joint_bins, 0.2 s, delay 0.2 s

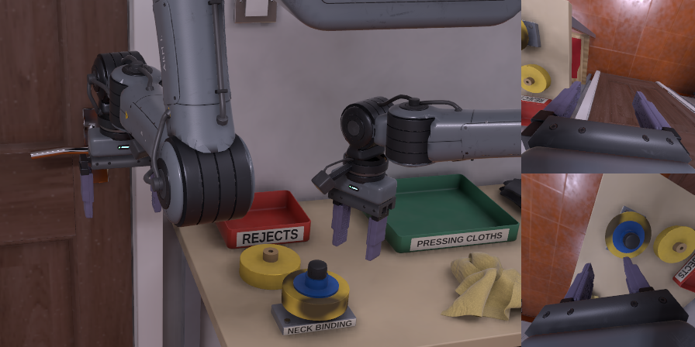R joints -19 23 -54 115 30 -85 84, 175 -82 160, 0 0 -100, 84 55 0, 54. L joints -29 -3 6 124 3 -95 -9, 265 277 219, 0 0 -100, 0 100 0, 94. Torso joints 696. Base. Camera -910 425 819, 87 -27 -42, -28 -96 5

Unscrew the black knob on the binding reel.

127 129 128 128 128 128 128 146 128 128 127 128 128 128 129 255 128 135 142 128
